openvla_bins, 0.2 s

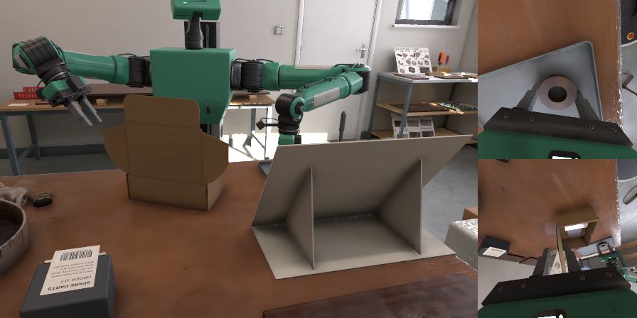R -387 -98 904, 57 81 14, 26 -35 90, 29. L 156 27 1153, -2 93 36, 25 -34 90, 71. Base. Camera 1246, 2 -93 -37

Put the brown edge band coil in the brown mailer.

128 128 128 128 128 128 68 128 115 123 128 128 128 123 128 128 128
